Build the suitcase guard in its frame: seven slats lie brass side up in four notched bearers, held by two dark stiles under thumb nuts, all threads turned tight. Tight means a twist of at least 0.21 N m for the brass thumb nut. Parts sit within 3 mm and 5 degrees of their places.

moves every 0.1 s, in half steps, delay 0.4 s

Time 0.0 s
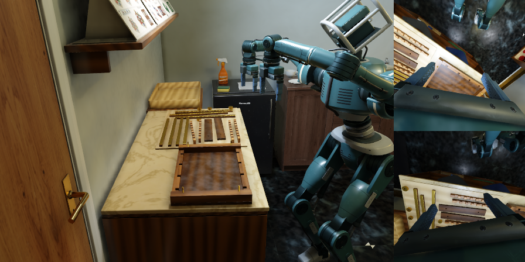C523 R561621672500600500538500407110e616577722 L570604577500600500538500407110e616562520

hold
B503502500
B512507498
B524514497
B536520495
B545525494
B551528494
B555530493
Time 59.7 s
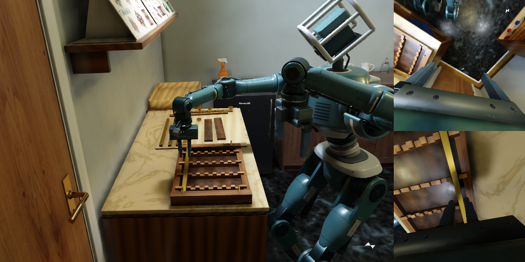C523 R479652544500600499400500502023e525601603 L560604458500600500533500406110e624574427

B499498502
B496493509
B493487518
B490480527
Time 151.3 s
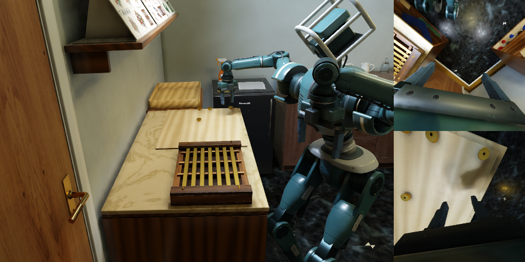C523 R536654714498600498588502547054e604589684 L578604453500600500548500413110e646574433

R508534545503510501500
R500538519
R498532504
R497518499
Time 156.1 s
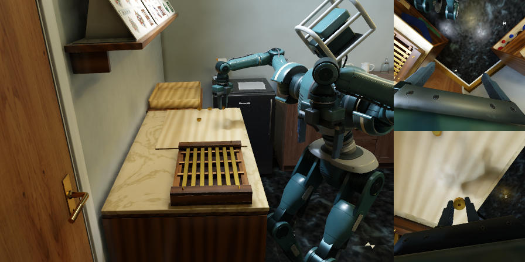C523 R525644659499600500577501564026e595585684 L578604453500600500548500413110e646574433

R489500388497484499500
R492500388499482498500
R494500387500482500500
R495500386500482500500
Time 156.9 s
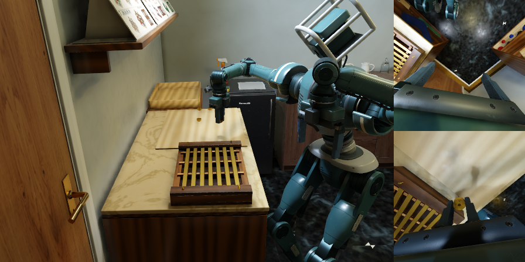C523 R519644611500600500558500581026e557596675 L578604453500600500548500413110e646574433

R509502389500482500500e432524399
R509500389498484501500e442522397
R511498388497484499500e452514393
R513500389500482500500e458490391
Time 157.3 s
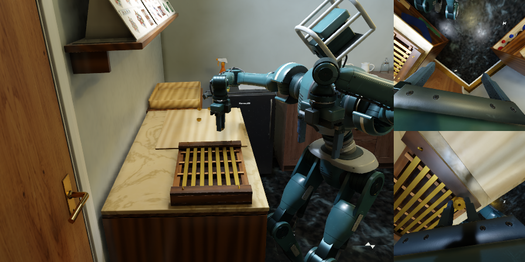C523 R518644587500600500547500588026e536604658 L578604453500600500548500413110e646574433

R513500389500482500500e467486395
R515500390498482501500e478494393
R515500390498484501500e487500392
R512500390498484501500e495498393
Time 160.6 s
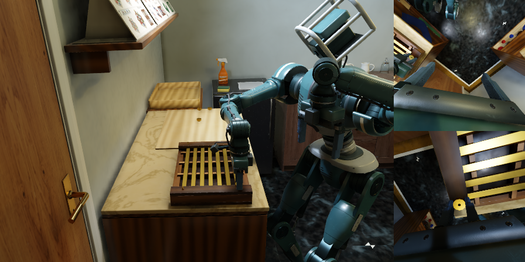C523 R528659496500600500500500600026e528611570 L578604453500600500548500413110e646575434

R500502500500614500500
R500502500500614500500
R500502500500614500500e502506499
R500502500500612500500
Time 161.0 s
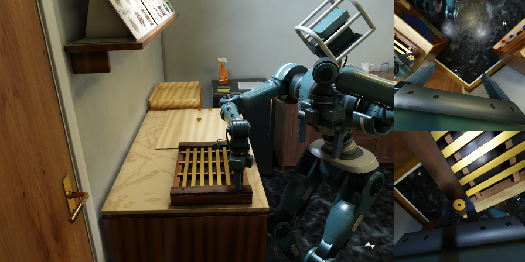C523 R528659496500600500542500591026e528611570 L578604453500600500548500413110e646574434

R500502500500612500500
R500502500500612500500
R500502500500614500500
R500502500500614500500e503508501
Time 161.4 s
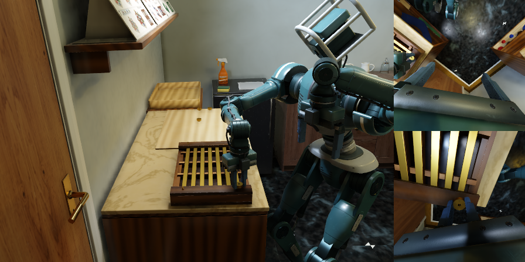C523 R528659496500600500596500530026e529613570 L578604453500600500548500413110e646574433

R500502500500612500500
R500502500500612500500
R500502500500614500500
R500500500500612500500
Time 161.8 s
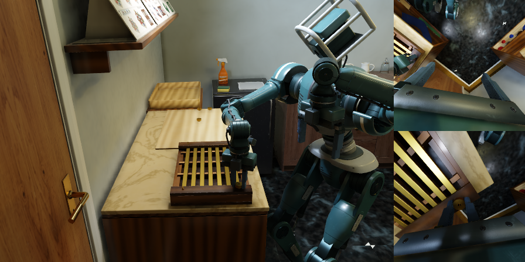C523 R528659496500600500586500449026e529616570 L578604453500600500549500413110e646574433

R500500500500612500500e504512499
R500500500500614500500
R500500500500614500500
R500500500498612501500
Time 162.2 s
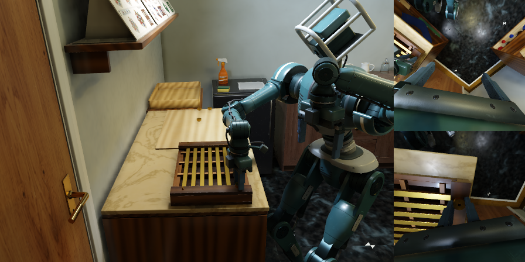C523 R528660496500600500530500405026e530618569 L578604453500600500548500413110e646574433

R500500500500604500500e508514497
R500500500500566500500
hold
R500500500500504500500
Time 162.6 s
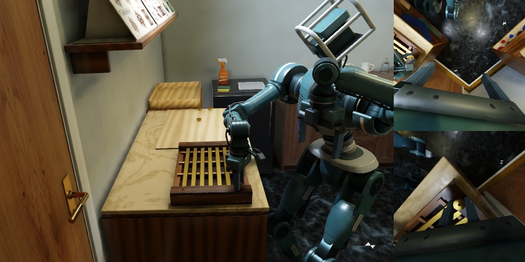C523 R528660496500600500441500419026e532622569 L578604453500600500548500413110e646574434

hold
hold
R500500500500500500512
hold
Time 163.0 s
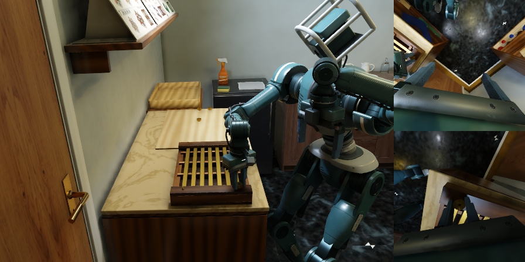C523 R528660496500600500414500448026e533624568 L578604453500600500548500413110e646574433

hold
hold
R500496500
R500476500
R500454500
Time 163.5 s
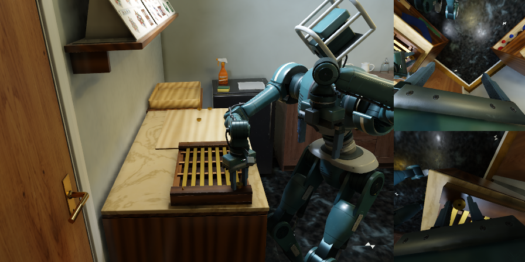C523 R528660496500600500414500449038e533624568 L578604453500600500548500413110e646574433

R502444499e490462495
R500450500e486454500
R498470501
R500490500
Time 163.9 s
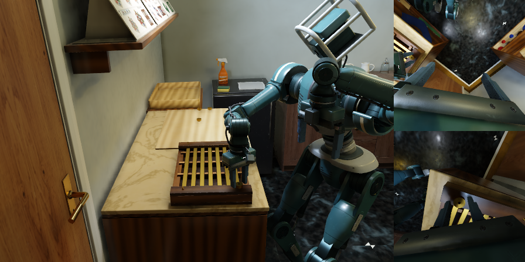C523 R527656496500600500414500449038e533623568 L578604453500600500548500413110e646574433

R502500499500500500500
hold
B500499500
B498496500
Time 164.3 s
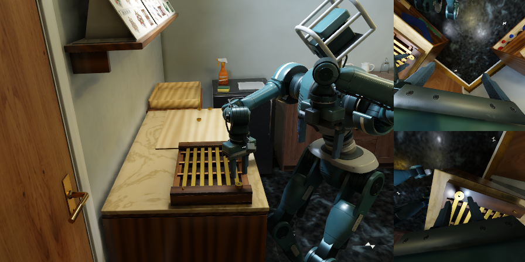C523 R528648496500600500414500448038e531615567 L578604453500600500549500413110e646574433

B495491500
B491484500
B487477501
B485472501
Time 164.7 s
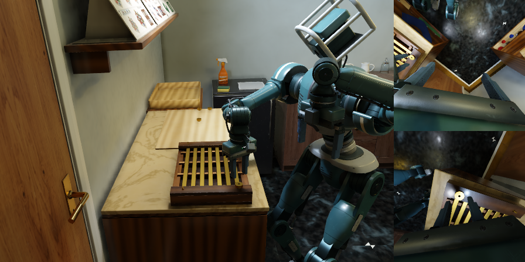C523 R528648496500600500414500448038e531615567 L578604453500600500548500413110e646574434

B483468501
B482466500
R498500501 B481465500
B482466501
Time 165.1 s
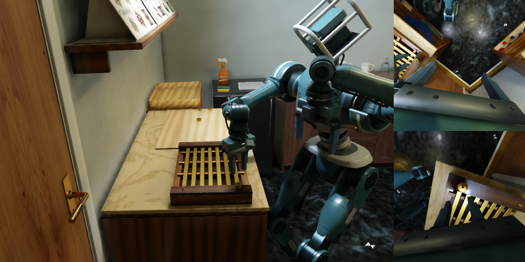C523 R528648505500600500414500448038e531615574 L578604461500600500549500413110e646574441

B483468501
B484472501
B487477500
B491483500
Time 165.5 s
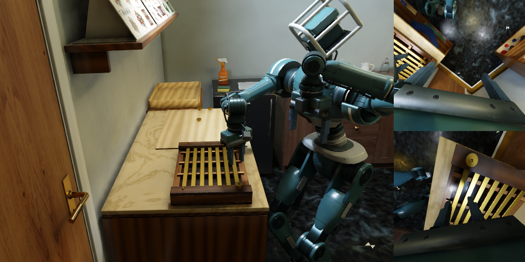C523 R527648522500600500414500448038e531615591 L578604478500600500549500413110e646574457

B494489500
hold
hold
hold
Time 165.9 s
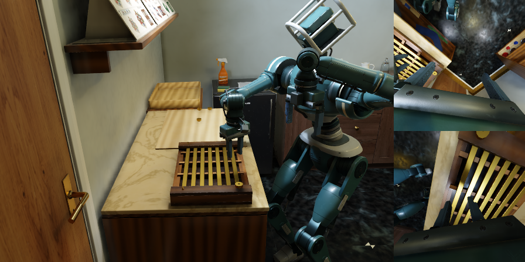C523 R528648535500600500415500448038e530615604 L578603491500600500549500413110e646574471

hold
hold
hold
hold
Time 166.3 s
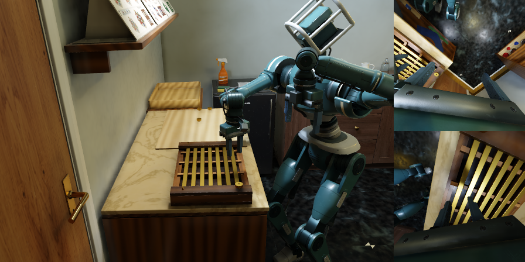C523 R528648536500600500415500448038e530615608 L578604493500600500549500413110e646574474

R496500531500498500516e480496532
R494502564e459486569
R488502591500496500500e450476595
R488504606e454478609
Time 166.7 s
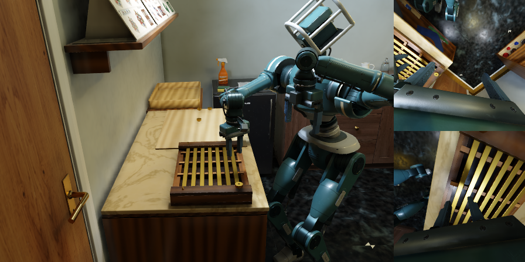C523 R528648536500600500415500448038e530615608 L578604493500600500549500413110e646574474

R489504612500496500500e463476615
R490502614502496499500e474484615
R489502612501496497500e487498611
R489504612501496497500e496504615
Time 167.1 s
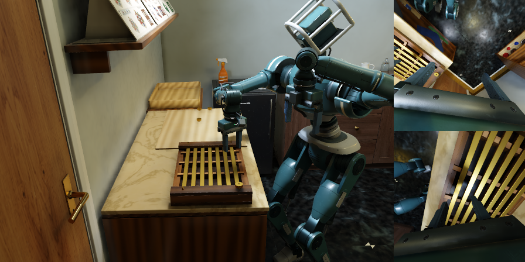C523 R526648551499600500416499446054e524613620 L578604493500600500549500413110e646574474

R489504612502494499500
R488502613
R488502613500496500500
R488504613500496500500
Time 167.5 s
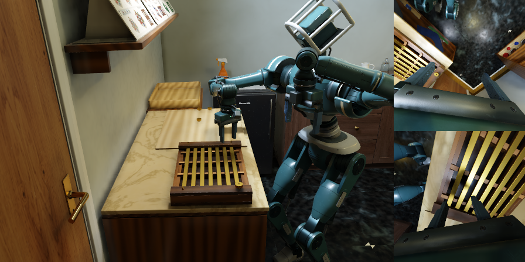C523 R524649571500600499417499444054e518610644 L578604493500600500549500413110e646574474

R489504612502494499500
R488502610502494499500
R488502610
R489504612500496500500
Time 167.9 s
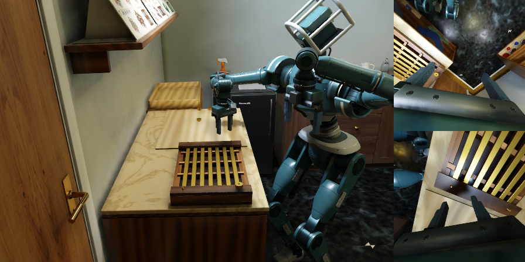C523 R522649598499600499419499441054e521610669 L578604493500600500549500413110e646574474

R489504612
R488502610502496499500
R488502610503494501500
R488504610
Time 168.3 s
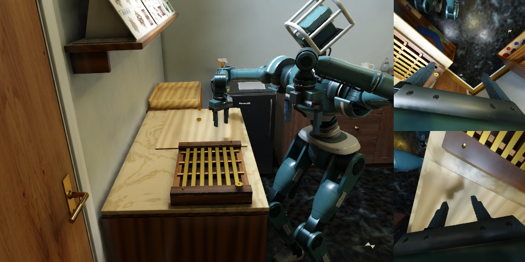C523 R520650622500600499421499438054e531607692 L578604493500600500549500413110e646574474

R491502611500496500500
R489502612500494500500
R488502610
R488504610502496499500e570474524
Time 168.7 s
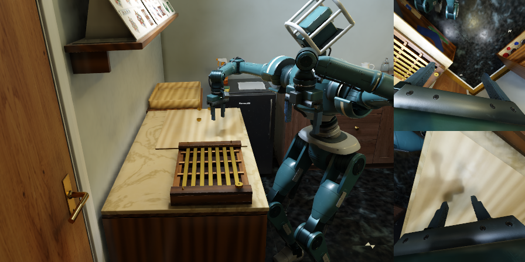C523 R517651646499600499424499435054e549600711 L578604493500600500549500413110e646574474

R489504612502496499500e564480518
R489504612501494502500e555484512
R491502611
R490502609500496500500
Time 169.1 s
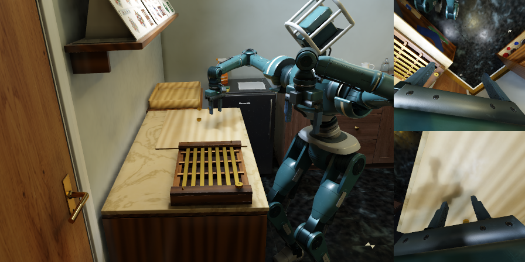C523 R515651669500600499426499433054e568590720 L578604493500600500549500413110e646574474

R491504611502496499500
R488504610502494499500
R489502612
R491502611501496502500e504508502
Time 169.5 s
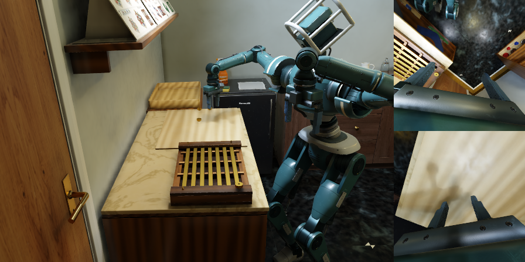C523 R513652693499600499428498431054e580586723 L578604493500600500549500413110e646574474

R491504611501494502500
R490506606
R491518589502496499500
R491530568
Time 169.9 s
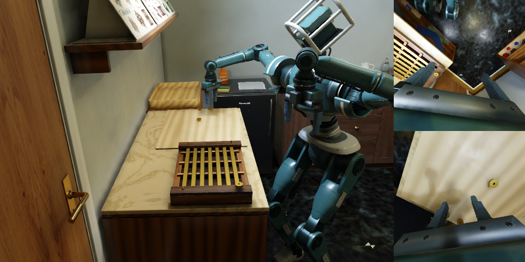C523 R511653717500600498430499428054e584585724 L578604493500600500549500413110e646574474

R495538537
R498538511
R499526498
R499512498
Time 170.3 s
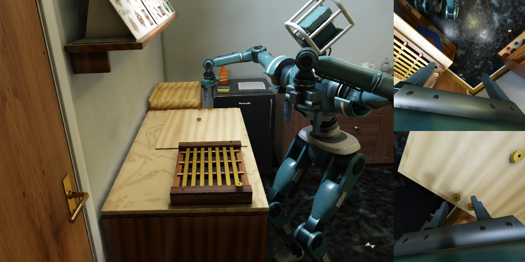C523 R510655738499600498433498426054e582587724 L578604493500600500549500413110e646574474

hold
hold
hold
R501522502501500502490
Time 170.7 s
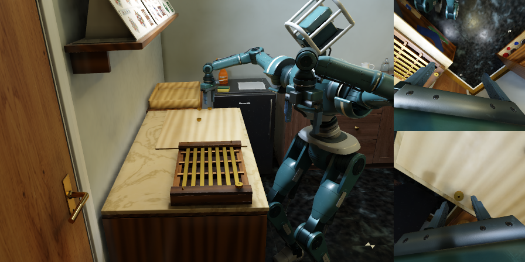C523 R509662741499600498433498426054e579589724 L578604493500600500549500413110e646574474

R501544502
R500548500
R500540500
R500524500
hold
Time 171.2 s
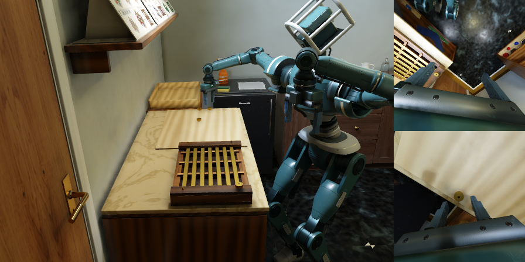C523 R509664741499600499433499426048e579589724 L578604493500600500549500413110e646574474

hold
R500498500500498500460
R500500500500498500460
R500500500500500500461
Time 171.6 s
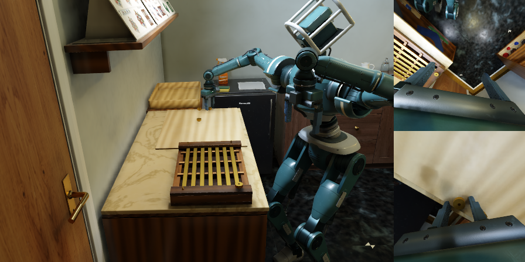C523 R509672741499600499433498426044e577590723 L578604493500600500549500413110e646574474

hold
hold
hold
hold
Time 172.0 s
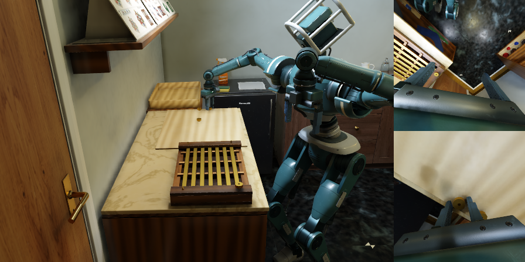C523 R509672741499600499433498426034e577590723 L578604493500600500549500413110e646574474

hold
R500472500
R500440500
R503414501
R499404496499498498500e523490502
R495406477499486498500
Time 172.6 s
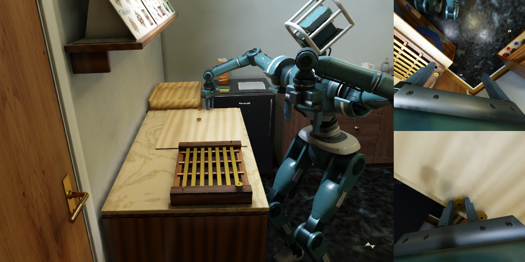C523 R509672741499600499433498426025e577590723 L578604493500600500549500413110e646574474

R491418453500470500500
R487448425500452500500
R481478405500440500500
R478496397500434500500
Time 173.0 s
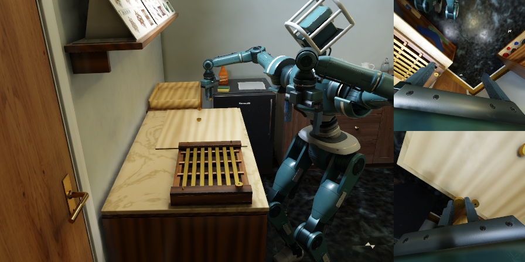C523 R509653740499600499434498425025e581588724 L578604493500600500549500413110e646574474

R477500395499434498500
R479500394499434498500
R480500396500434500500
R480500396498434501500
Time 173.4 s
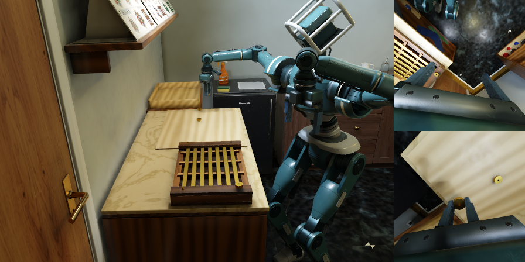C523 R506644723499600500466499406025e582586724 L578604493500600500549500413110e646574474

R480500396498434501500
R480500396500434500500
R480500396500434500500
R480500396500434500500
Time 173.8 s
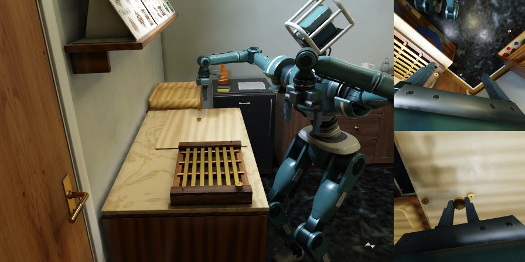C523 R502644704499600500510500400025e575588722 L578604493500600500549500413110e646574474

R480500396500434500500
R480500396500434500500
R480500396500434500500
R480500396500436500500
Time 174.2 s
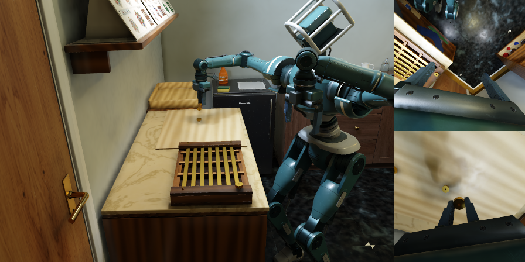C523 R497644679499600499561500421025e563593719 L578604493500600500549500413110e646574474

R480500396498436501500
R480500396498434501500e435520433
R480500396500434500500e439514428
R480498396501434502500
